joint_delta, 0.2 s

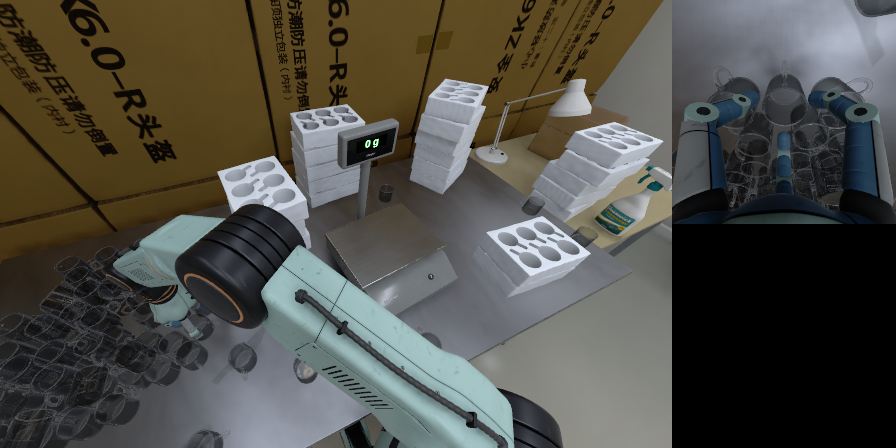R joints -43 49 71 -7 54 -91, 432 429 855, 0 0 -100, -75 66 0, 63, tips 0 -40 147, 34 20 147, -35 20 147. Torso joints 257. Base. Head -22 47. Camera 48 180 1505, 63 -26 -73, -38 -93 0

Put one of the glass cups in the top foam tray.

R501510502499487501501t500499500i500500500m500500500
